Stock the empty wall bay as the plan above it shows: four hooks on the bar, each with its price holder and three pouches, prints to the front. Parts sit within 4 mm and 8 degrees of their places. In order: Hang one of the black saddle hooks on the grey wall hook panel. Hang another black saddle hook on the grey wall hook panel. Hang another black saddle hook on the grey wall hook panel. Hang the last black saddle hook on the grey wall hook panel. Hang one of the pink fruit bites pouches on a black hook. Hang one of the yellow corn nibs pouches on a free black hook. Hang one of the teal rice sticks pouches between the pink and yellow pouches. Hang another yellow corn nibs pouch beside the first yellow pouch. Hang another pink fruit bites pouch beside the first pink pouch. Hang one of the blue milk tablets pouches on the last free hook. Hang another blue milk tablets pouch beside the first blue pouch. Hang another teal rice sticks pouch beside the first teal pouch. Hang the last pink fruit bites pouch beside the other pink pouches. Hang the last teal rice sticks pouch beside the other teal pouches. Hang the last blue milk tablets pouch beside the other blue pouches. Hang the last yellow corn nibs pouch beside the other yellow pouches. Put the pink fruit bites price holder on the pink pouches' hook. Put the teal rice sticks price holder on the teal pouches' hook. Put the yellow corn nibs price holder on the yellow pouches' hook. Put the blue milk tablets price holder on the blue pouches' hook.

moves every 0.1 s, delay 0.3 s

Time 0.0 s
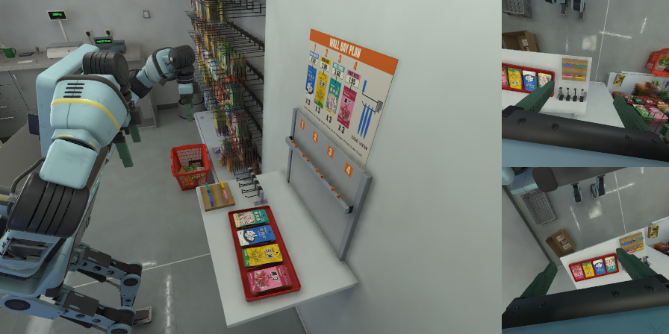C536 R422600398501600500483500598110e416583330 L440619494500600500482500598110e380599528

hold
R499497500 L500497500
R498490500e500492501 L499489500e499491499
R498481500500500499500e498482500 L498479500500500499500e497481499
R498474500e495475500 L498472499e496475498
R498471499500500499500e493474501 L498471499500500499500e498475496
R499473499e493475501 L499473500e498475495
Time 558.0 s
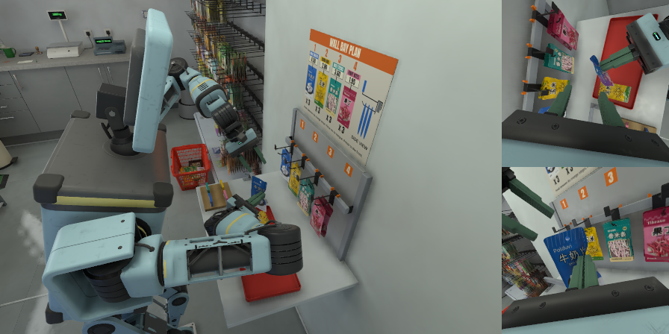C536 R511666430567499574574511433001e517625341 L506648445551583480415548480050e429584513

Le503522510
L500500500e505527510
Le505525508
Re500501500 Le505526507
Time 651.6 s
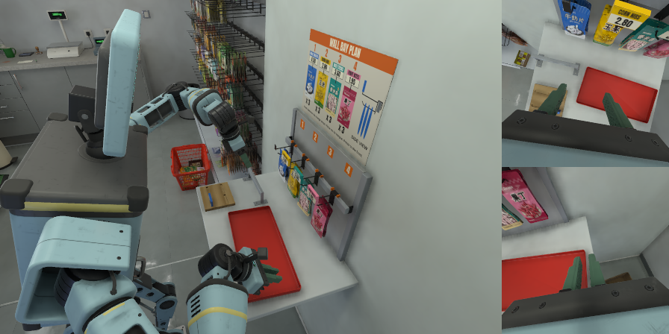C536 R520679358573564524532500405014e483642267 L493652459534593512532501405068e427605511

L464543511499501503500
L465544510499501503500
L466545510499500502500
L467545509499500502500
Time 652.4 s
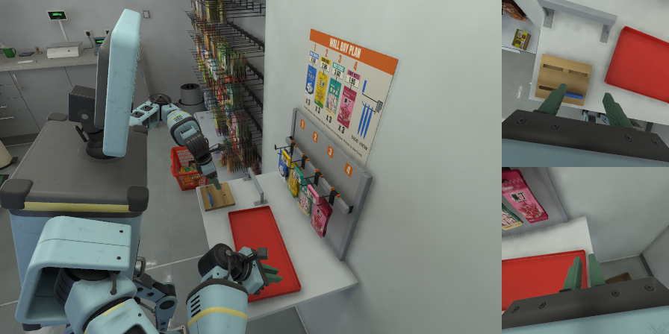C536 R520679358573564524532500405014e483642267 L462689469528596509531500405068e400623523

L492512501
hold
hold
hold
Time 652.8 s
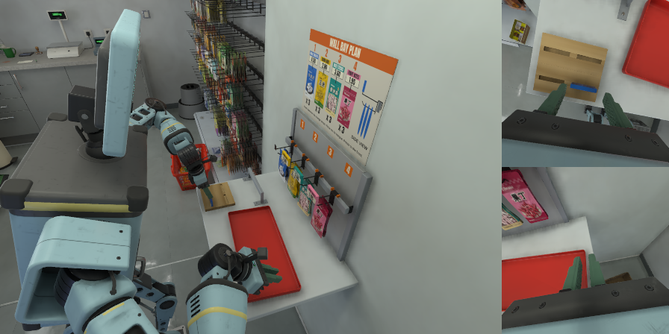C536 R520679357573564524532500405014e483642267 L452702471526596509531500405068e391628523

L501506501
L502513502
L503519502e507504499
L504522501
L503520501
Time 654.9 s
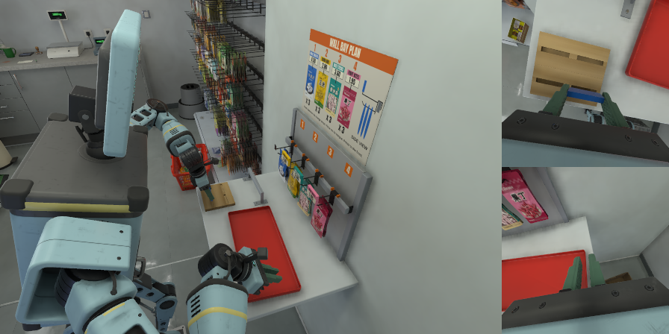C536 R520679357573564524532500405014e483643267 L454705471526596509531500405059e392628523

L524447501
L529451502
L534453503
L540458505
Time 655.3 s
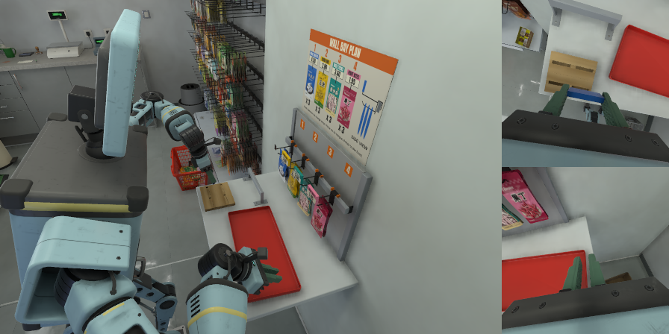C536 R520679357573564524531500405014e483642267 L460678472526596509531500405059e393619524

L544463507e530481490
L548469509e531482488
L551473510
L553480512
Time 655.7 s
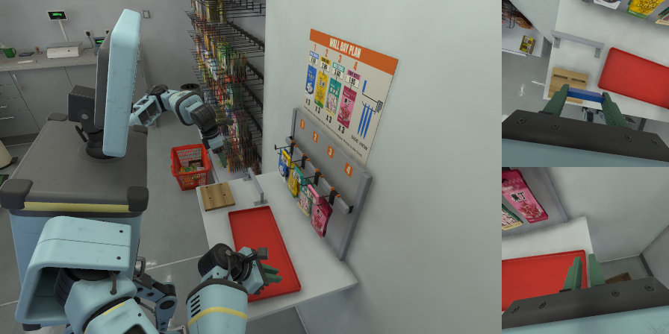C536 R520679357573564524531500405014e483642267 L472660473526596508531500405059e404612521

L555485513
L555490514e535495480
L553494515e532495479
L542497512e525497482
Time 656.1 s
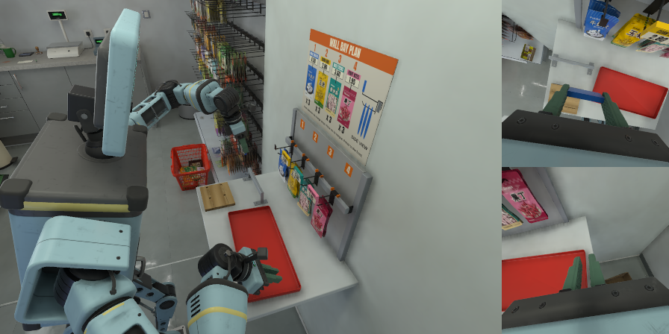C536 R520679357573564524531500405014e483642267 L496646478525596508531500405059e419605515

L529499509
L515501505
hold
hold
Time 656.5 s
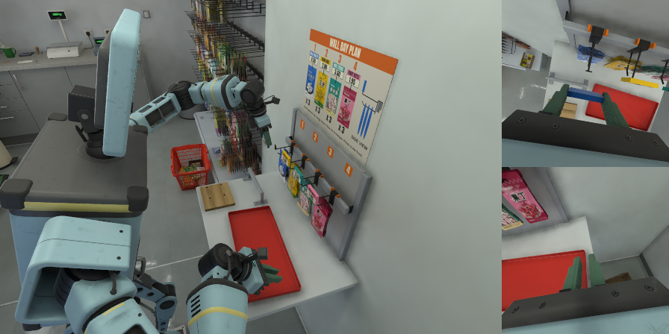C536 R520679357573564524531500405014e483642267 L515643483525597508531500405059e433603507

hold
L504502502501500499500
L508502503
L510504503501500499500
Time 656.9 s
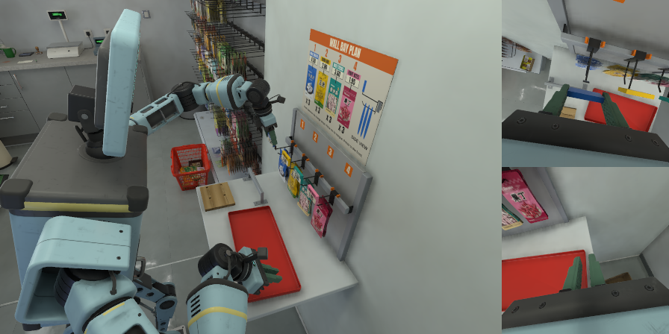C536 R520679358573564524532500405014e483642267 L521643484526596508531500405059e435603505

L510506502501499498500
L507508502
L503509501
L501509501
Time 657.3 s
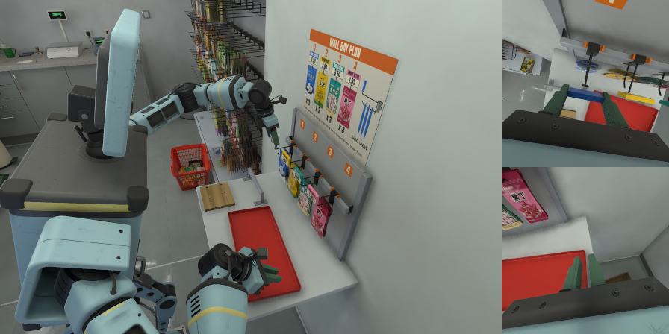C536 R520679357573564524531500405014e483642267 L523644485527596509531500405059e437604504

L500509500
L500507500
L500504500
hold
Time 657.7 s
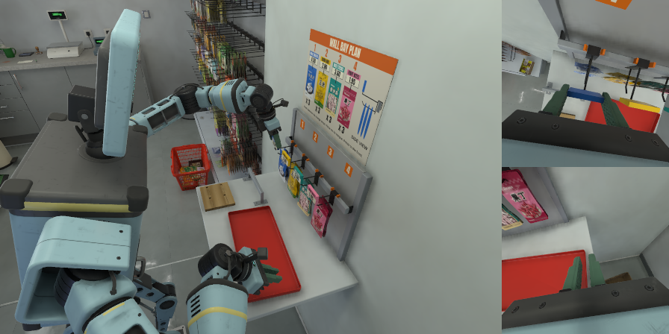C536 R520679357573564524531500405014e483642267 L525647486528595510532501405059e437606503

L500501500
hold
hold
L500501500500500500513
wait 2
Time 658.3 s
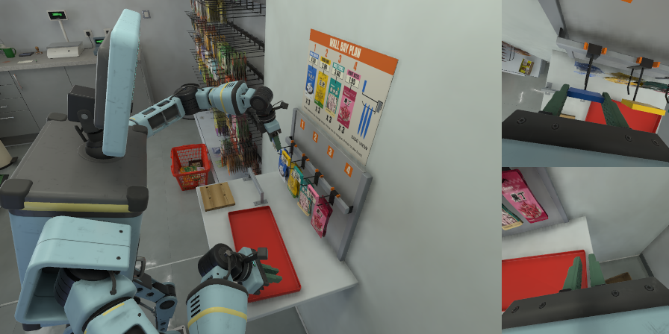C536 R520679357573564524531500405014e483642267 L526650486528595510532501405059e437607504

hold
L497497499
L492492497
L484487495
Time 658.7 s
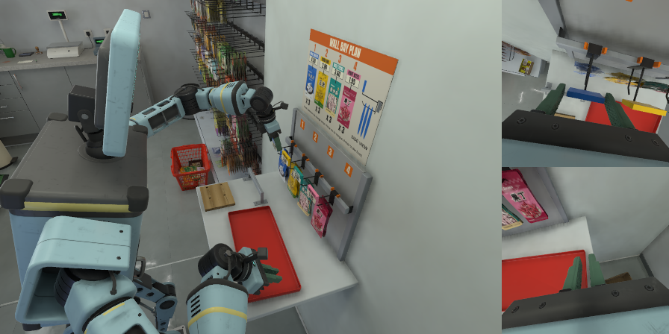C536 R520679357573564524531500405014e483642267 L526650486528595510532501405072e437607504

L474484492
L464487490e477492515
L455493491e471493518
L450498492500500501500
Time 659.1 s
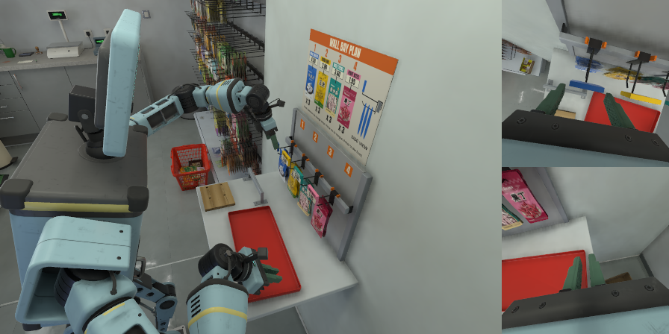C536 R520679357573564524532500405014e483642267 L521646484528595510532501405072e435606505

L448500494
L454500496
L465501497
L480501498
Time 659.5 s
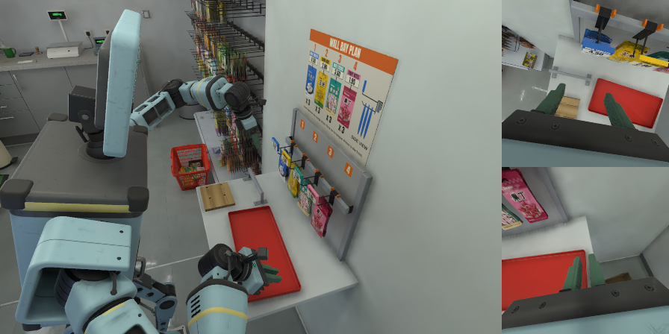C536 R520679357573564524532500405014e483642267 L504643481529595511532501405072e423604513

L492501499
hold
hold
hold
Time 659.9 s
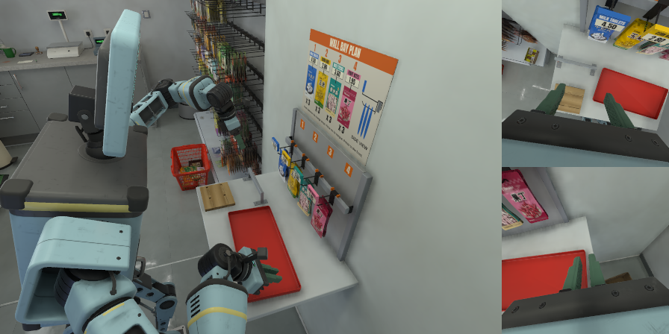C536 R520679357573564524532500405014e483642267 L488643479528595511532501405072e412605518

hold
hold
hold
hold
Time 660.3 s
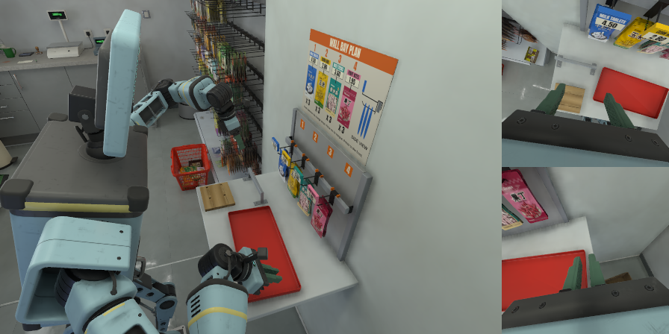C536 R520679357573564524531500405014e483642267 L488643479528595510532501405072e412605518

hold
hold
hold
hold
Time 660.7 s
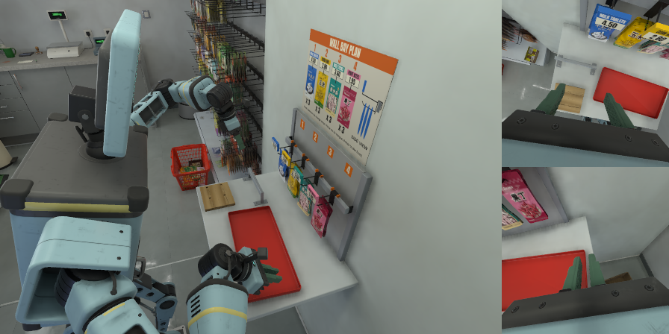C536 R520679357573564524531500405014e483642267 L488643479528595510532501405072e412605518

done
